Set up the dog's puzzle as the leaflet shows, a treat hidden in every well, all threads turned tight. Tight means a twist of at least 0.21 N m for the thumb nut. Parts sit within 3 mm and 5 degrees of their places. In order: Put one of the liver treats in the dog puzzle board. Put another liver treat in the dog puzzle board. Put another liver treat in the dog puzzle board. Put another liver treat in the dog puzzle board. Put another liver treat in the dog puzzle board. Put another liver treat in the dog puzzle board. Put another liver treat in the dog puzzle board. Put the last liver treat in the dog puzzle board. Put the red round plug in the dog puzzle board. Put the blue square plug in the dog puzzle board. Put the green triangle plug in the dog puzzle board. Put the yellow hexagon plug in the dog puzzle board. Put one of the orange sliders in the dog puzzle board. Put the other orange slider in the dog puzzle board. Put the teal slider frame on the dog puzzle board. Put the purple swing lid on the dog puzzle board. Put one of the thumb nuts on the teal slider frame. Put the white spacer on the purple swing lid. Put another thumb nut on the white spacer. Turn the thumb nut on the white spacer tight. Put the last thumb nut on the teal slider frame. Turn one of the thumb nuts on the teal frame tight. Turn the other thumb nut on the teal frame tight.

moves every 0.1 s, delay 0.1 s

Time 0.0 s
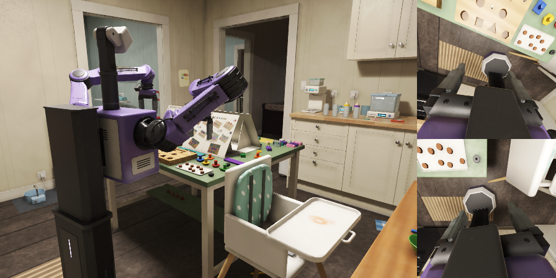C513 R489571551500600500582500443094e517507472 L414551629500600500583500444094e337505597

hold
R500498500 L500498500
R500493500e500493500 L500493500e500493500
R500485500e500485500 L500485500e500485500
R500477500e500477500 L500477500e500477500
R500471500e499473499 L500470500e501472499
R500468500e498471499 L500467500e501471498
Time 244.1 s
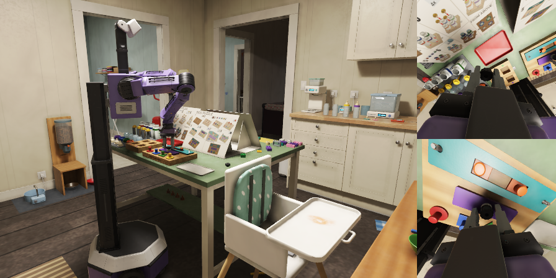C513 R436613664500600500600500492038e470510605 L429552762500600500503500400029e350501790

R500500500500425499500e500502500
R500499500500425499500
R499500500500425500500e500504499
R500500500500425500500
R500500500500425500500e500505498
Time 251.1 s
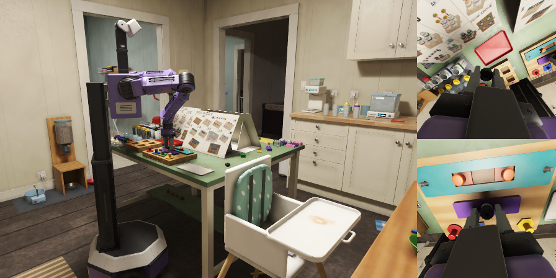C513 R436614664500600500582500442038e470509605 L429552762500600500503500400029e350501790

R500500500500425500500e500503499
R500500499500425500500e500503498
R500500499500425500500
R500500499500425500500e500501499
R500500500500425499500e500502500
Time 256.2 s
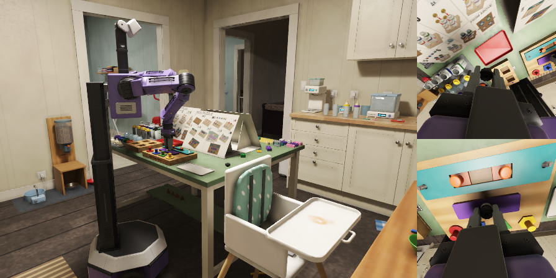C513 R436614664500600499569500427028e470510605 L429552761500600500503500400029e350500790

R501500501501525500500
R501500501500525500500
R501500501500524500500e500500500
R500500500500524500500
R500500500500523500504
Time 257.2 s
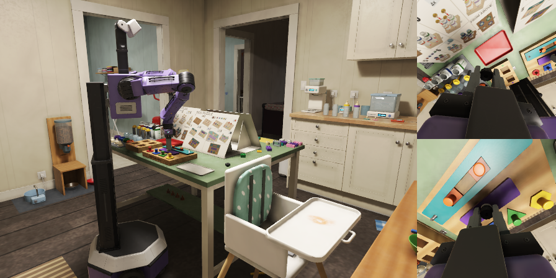C513 R436614664500600500523500403028e470509606 L429552762500600500503500400029e350501790

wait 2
R500500500500506500500e500503499
R500500500500511500500
R500500500500515500500
R500500500500516500500
R500500500500512500500
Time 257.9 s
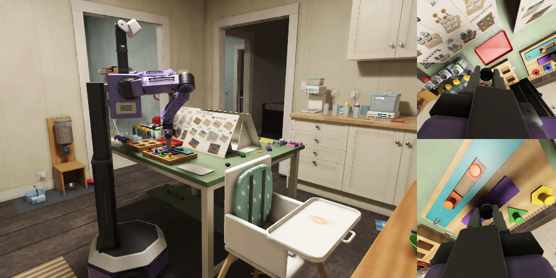C513 R436614664500600500513500401028e470509606 L429552761500600500503500400029e350501790

hold
hold
hold
hold
R499500500500501500511
hold
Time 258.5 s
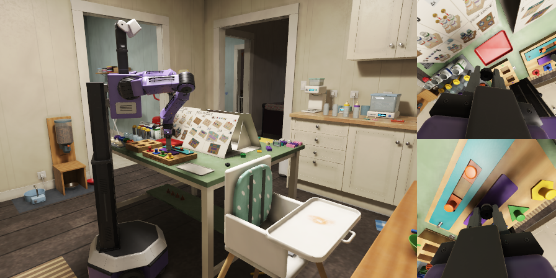C513 R436614664500600500505500400028e470509606 L429552762500600500503500400029e350501790

hold
R500500500
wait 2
R500492500 L500506493
R502484499e499492492 L500514484500498500500
R513476494 L499527468500494500500
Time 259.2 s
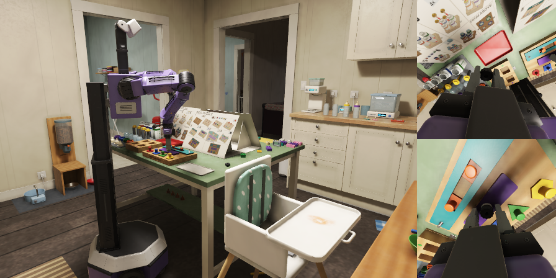C513 R436613664500600500504500400039e470509606 L430553761500600500503500400029e351500790

R527474486 L499538454500489500500
R546480476 L499547442500485500500
R562490468500499500500e492493443 L499552436500482499500e548476492
R572499463e489502441 L498554434499480499500e559478487
R576503461500498500500e488507446 L498554433499480499500e570483481
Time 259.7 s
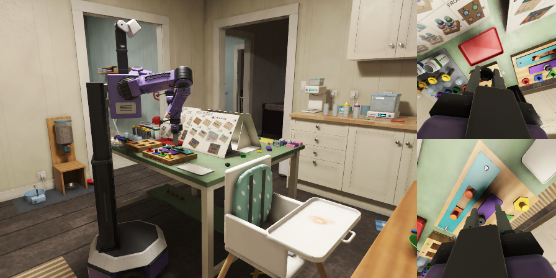C513 R451605656500600500505500400039e468502592 L429570741499600501521501402029e362493788

R577504460e487508455 L498554434499480499500e578488474
R577503460500498499500e488508463 L497554434498480499500e583496464
R576503460500498499500e490509472 L497554433498479499500e583505458
R576503460500498499500e493510480 L498554434498480499500e580516452
R576504461500498500500e496511488 L498550439498484499500e570524451
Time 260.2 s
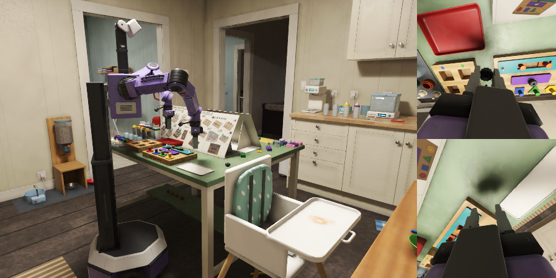C513 R483606640500600501507501400039e464506573 L429593715499600501548502412029e394487776

R577503461500498500500e499512495 L498545448498489499500e556528455
R576503461500498499500e502514502 L498536464e537526469
R575503462499498499500e504514507 L499527479499497499500
R567507466e507518513 L499516490
R557510472
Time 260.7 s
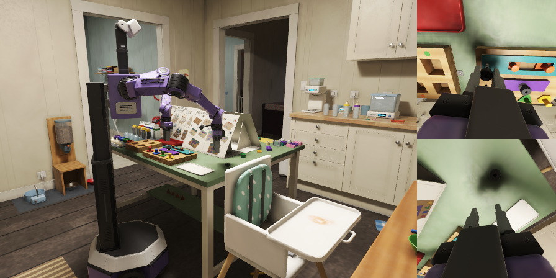C513 R514608624499600500510501401039e463511571 L428609698500600500559500419029e416497760

R540514481500499499500
R524515489
R510512495 L500500500
hold
hold
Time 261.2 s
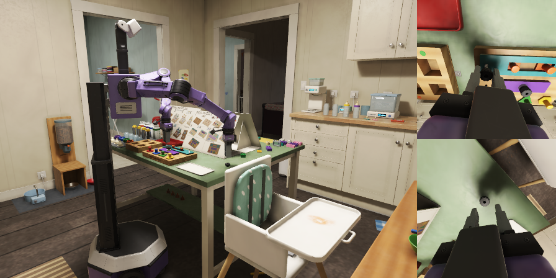C513 R527613617500600500511500401039e466518576 L428610697500600500559500419029e418499758

hold
hold
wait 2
R500507501
R500516503
R500528503
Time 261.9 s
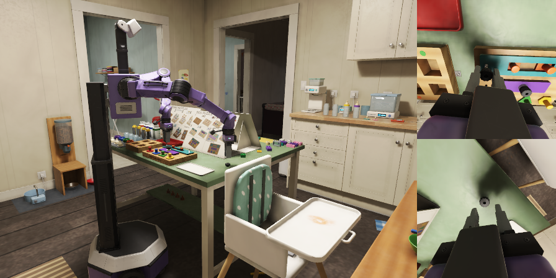C513 R527614617500600500511500401039e466518577 L428610697500600500559500419029e418499758

R499535503
R500533502
R500525501
R500514500
hold
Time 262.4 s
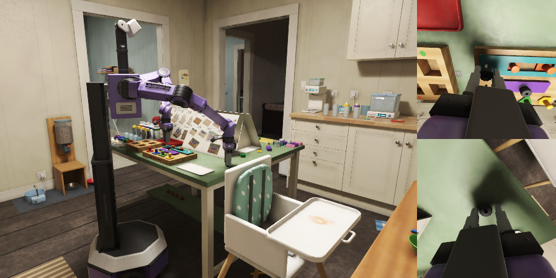C513 R527626618500600500511500401039e467524582 L428610697500600500559500419029e418499758

hold
hold
hold
R500500500500500500484
hold
hold
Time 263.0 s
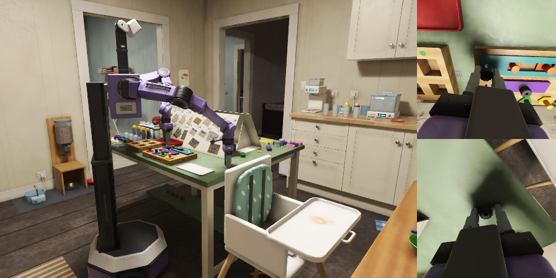C513 R527627618500600500511500401034e467525583 L428610697500600500559500419029e418499758

hold
hold
R500500500500500500492
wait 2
R500491500 L500498500
R499480501500498500500e498490490 L500496501
R497465502500487500500e496482483 L500498501
R493455504500474500500e495479479 L500501500
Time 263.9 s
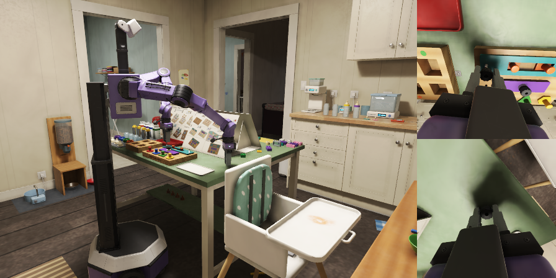C513 R527624618500600500513500401028e467524582 L428609697500600500559500419029e417498759

R490456506500459500500 L500503500
R486464508499449500500
R483474511499443501500
R480482513499441500500e495494487
R477489515499441501500e496499489
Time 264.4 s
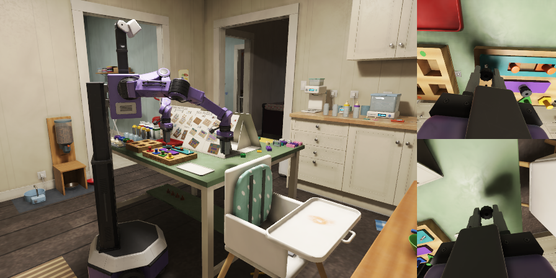C513 R522609621500600500568500427028e465516574 L428610697500600500559500419029e417499759

R475494515500441500500e495502490
R474498516500441500500e497502492
R474499516500440500500e497503494
R474500516500440500500e497504496
R474500516500441500500e498505496
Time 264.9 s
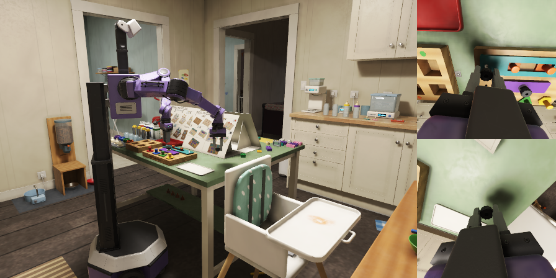C513 R512607628500600500600500503028e463516570 L428610697500600500559500419029e417499759

R474500516500441500500e499505498
R474500516500441500500e499504498
R475500516500441500500e499506499
R474500516500441500500
R474500516500441500500
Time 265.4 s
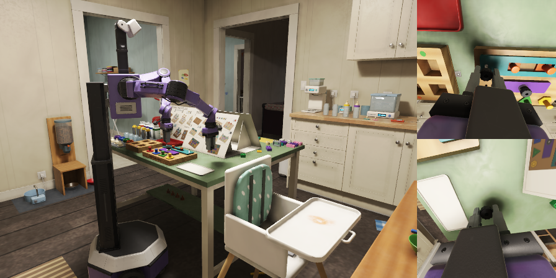C513 R502607634500600500564500577028e462518568 L428610697500600500559500419029e417499759

R474500516500441500500
R474500517500441500500e501504502
R474500516500441500500e501505502
R474500516500441500500e501508503
R475499516500441500500e502506505
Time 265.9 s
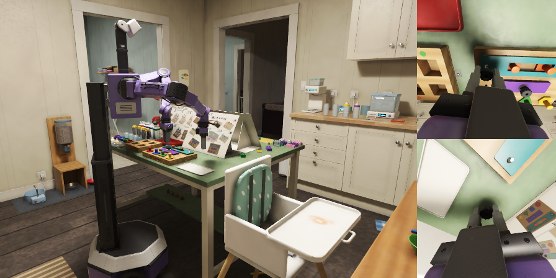C513 R491607641500600500485500599028e462520569 L428610697500600500559500419029e418499758

R475500516500441500500e502506505
R474500516500441500500e503504507
R473500517500441500500e503507508
R471500518500442500500
R467502520500450500500
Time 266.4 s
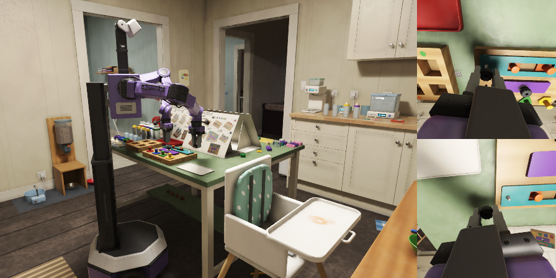C513 R480607648500600500416500554028e463522571 L428610697500600500559500419029e418499759

R466503521500460500500
R472507517500475500500
R481510512
R491509506
R496506502
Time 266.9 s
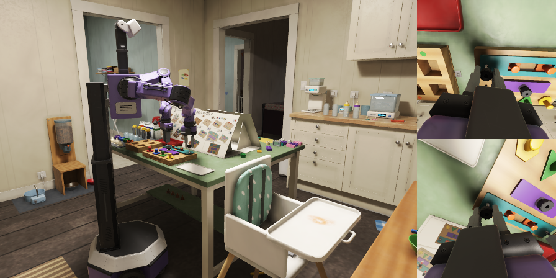C513 R469609655500600500401500512028e465524576 L428610698500600500559500419029e417499759

hold
hold
hold
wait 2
L500501500
L500502500
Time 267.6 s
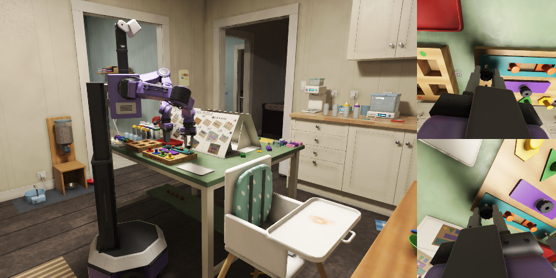C513 R469610655500600500401500512028e466524577 L428610697500600500559500419029e417499759

L500503500
L500504500
L500505500
L500506500
L500506500
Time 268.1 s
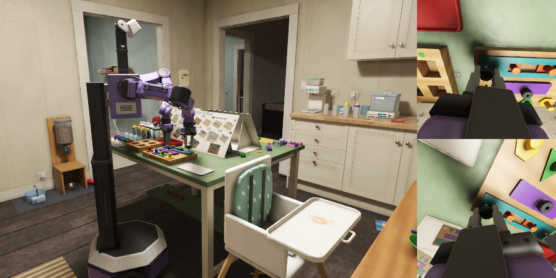C513 R469610655500600500401500512028e466524577 L428612697500600500559500419029e418499758

L500506500
L500507500
L500508500
L500500500
hold
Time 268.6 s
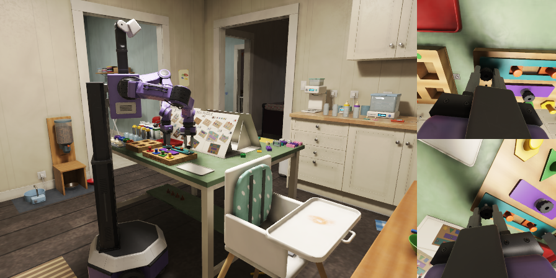C513 R469610655500600500401500512028e466524577 L428614698500600500559500419029e419501758

hold
hold
hold
hold
hold
L500501500
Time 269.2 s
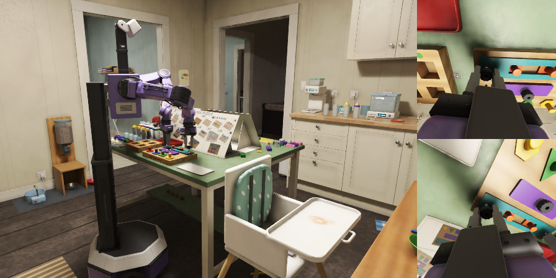C513 R469610655500600500401500512028e466524577 L428613698500600500559500419029e419500758

L500502500
L500503500
L500504499
L500505499
L500505499
hold
